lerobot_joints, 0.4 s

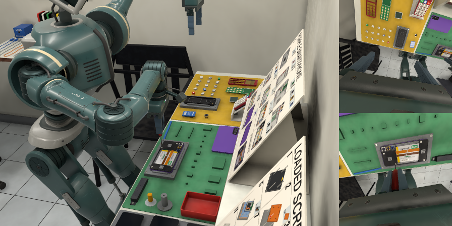R joints 84 26 -90 121 -96 90 -90, 331 -46 98, -1 0 -100, 8 -100 0, 14. L joints -12 123 30 110 125 -92 32, 365 337 320, 0 0 -100, 0 -100 0, 110. Torso joints 363. Base. Camera 698 -992 759, -28 81 -51, 95 29 -7
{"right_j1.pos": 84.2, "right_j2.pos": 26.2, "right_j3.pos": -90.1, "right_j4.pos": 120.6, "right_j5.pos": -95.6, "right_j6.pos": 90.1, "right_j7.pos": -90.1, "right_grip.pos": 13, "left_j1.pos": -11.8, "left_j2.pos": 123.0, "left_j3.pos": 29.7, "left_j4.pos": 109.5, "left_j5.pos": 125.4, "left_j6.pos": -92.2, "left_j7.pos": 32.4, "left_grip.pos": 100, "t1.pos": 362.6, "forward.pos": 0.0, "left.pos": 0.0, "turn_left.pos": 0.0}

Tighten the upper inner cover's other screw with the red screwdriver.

{"right_j1.pos": 84.4, "right_j2.pos": 26.1, "right_j3.pos": -91.2, "right_j4.pos": 120.5, "right_j5.pos": -95.9, "right_j6.pos": 89.3, "right_j7.pos": -119.2, "right_grip.pos": 0, "left_j1.pos": -11.8, "left_j2.pos": 123.0, "left_j3.pos": 29.7, "left_j4.pos": 109.5, "left_j5.pos": 125.4, "left_j6.pos": -92.2, "left_j7.pos": 32.4, "left_grip.pos": 100, "t1.pos": 362.6, "forward.pos": -0.1, "left.pos": 0.0, "turn_left.pos": 0.0}
